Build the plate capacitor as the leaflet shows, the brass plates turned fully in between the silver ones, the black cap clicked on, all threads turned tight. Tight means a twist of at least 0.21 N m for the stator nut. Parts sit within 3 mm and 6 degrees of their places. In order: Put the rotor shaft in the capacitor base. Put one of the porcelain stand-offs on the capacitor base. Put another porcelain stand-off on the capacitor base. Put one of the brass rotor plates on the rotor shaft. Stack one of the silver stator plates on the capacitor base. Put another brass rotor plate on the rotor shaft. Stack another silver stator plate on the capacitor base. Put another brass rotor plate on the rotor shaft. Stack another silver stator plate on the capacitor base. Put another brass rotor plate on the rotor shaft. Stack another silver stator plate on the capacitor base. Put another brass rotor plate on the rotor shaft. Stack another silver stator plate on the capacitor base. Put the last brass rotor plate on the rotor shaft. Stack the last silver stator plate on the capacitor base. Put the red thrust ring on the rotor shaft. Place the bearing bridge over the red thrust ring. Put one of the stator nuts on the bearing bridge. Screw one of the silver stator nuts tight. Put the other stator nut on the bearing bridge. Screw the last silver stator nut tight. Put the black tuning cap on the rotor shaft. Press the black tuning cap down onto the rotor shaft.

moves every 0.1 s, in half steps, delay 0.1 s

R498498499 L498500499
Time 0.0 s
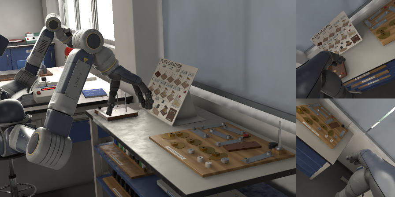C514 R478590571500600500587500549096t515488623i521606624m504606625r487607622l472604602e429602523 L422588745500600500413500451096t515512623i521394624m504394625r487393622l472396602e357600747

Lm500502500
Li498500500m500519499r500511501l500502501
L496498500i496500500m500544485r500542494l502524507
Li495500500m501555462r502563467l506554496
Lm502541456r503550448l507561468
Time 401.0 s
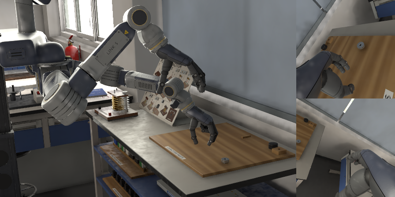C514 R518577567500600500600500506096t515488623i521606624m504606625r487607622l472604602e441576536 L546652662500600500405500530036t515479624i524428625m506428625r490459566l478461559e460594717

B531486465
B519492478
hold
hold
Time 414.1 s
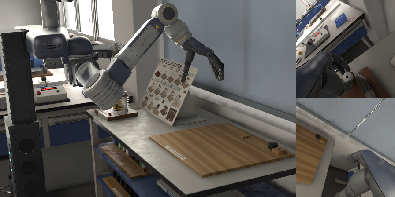C514 R536578610500600500599500514096t515488623i521606624m504606625r487607622l472604602e461576572 L449633845500600500533500406020t515471624i524435625m506436626r490457556l478458551e381578813

L498500499500598500500e407492473
L498500499499604497500t501485496
L499498497499602497500i499506499m500508497e421488466
L499498497501592498500t501483495i499507498m500509496
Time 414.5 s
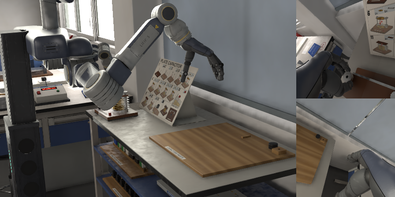C514 R536578610500600500599500514096t515488623i521606624m504606625r487607622l472604602e461576572 L449633845499600499463499407020t515471624i524436625m506436625r490457556l478458551e364576808

L499500497501580498500
L498498499499576497500
L498498499499574497500
L499498497501574498500e504534500
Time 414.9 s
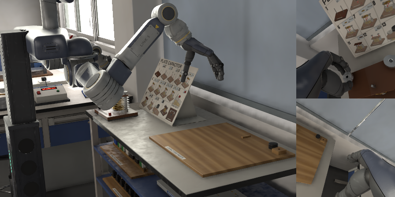C514 R536578610500600500599500514096t515488623i521606624m504606625r487607622l472604602e461576572 L449633845500600499416499445020t515470624i524436625m506436625r490457556l478458551e354577803

L499498497500576500500e518526508
L499498497500580500500e536522518
L499498497501586498500
L499498497501594498500e573512534
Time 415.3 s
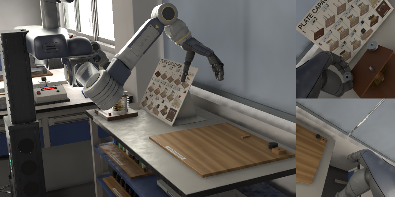C514 R536578610500600500599500514096t515488623i521606624m504606625r487607622l472604602e461576572 L449633845500600500400500500020t515470624i524436625m506436625r490457556l478458551e358583804

L499498497500602500500
L499498497500608500500
L499498497500608500500e628474531
L499498497500578500500
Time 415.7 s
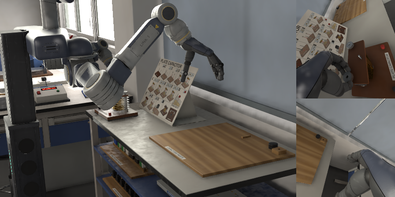C514 R536578610500600500599500514096t515488623i521606624m504606625r487607622l472604602e461576572 L449633846500600499429501570020t515471624i524436625m506436625r490457556l478458551e377585811

L500496496502534501500
hold
L497498497
hold
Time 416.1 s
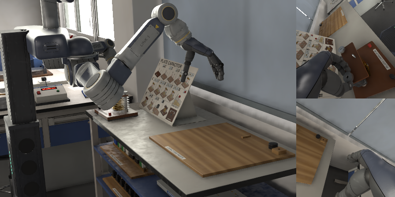C514 R536578610500600500599500514096t515488623i521606624m504606625r487607622l472604602e461576572 L449633846501600500448501586020t516471624i524436625m506436625r490457556l478458551e389582813

hold
hold
L497498497502496501500t500491498i499503499m500504499
L497498497502494501500t500499500i500500501m500500501
L497498497499490502500t500501500i500498500m500498500
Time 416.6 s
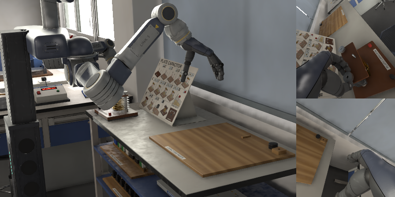C514 R536578610500600500599500514096t515488623i521606624m504606625r487607622l472604602e461576572 L449633845501600500447501585021t515472625i524436625m506436625r490457556l478458551e389582813

L499498497499480502500t500502500i500497500m500497500
L498500499502450501500t501503499i500496499m500496499
L496500500502418501500i500497500m500496500e404518480
L496498500500404500500t501502500i500499500
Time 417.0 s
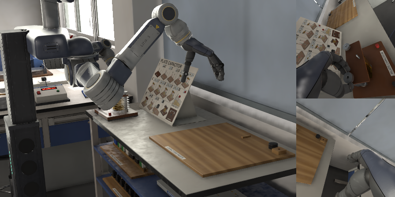C514 R536578610500600500599500514096t515488623i521606624m504606625r487607622l472604602e461576572 L449633845499600500426500567028t515476624i524432624m506432625r490457556l478458551e382584812

L496498498500400500500i500499500r500501502l500501502e403502467
L498498499503402499500t499501500i500499500m500499500r500501503l500501503
L498498499503404499500r500502507l501502506e430474470
L501498498501412498500i500499501m500499500l500500504
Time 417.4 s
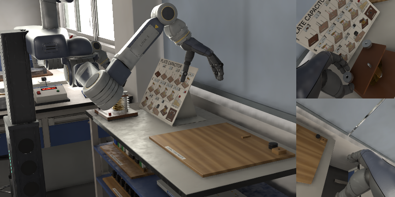C514 R536578610500600500599500514096t515488623i521606624m504606625r487607622l472604602e461576572 L449633845499600500400499500031t515477624i524431625m506430625r490459558l478459553e362584806

L499498497501422498500r500501503l500500502
L498498499501426498500r500500502l500500502e487440494
L498498499500428500500r500500502e503456503
L498498499500430500500r500500502
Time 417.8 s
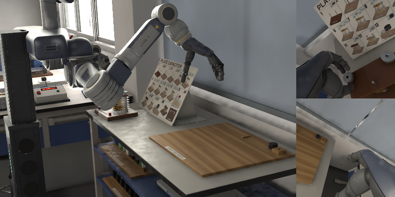C514 R536578610500600500599500514096t515488623i521606624m504606625r487607622l472604602e461576572 L449633845499600500417500444032t515477624i524430626m506430625r490460563l478460557e355574803

L500500500500426500500r500500502l501500501
L498502499500418500500l501500501e545480522
L500498500500414500500
L500496500500408500500l500501501
